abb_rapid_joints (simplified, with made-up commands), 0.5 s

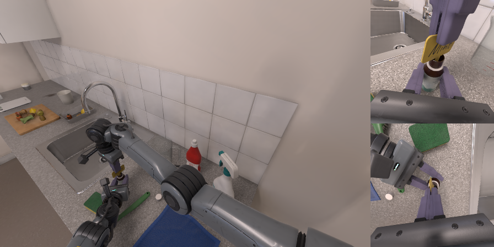R joints 73 -4 5 27 -32 -101 115, 720 -177 139, 0 0 -100, 99 16 0, 1. L joints 77 -7 -123 47 7 -16 -72, 724 -180 53, 74 -58 -34, -62 -78 0, 34. Torso joints 456. Base. Camera 219 -64 694, 54 -59 -60, -74 -67 0
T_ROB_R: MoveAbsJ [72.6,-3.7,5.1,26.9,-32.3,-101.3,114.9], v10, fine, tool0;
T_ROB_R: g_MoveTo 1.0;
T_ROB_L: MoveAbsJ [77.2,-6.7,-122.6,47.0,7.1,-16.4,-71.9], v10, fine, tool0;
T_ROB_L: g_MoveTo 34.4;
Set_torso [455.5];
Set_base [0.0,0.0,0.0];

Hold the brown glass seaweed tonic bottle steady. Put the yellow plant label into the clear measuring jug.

T_ROB_R: MoveAbsJ [73.6,-3.9,5.5,27.0,-32.3,-102.4,114.8], v20, fine, tool0;
T_ROB_R: g_MoveTo 0.1;
T_ROB_L: MoveAbsJ [76.3,-7.4,-122.9,45.3,5.4,-15.0,-71.6], v30, fine, tool0;
T_ROB_L: g_MoveTo 0.0;
Set_base [-0.2,0.0,0.0];
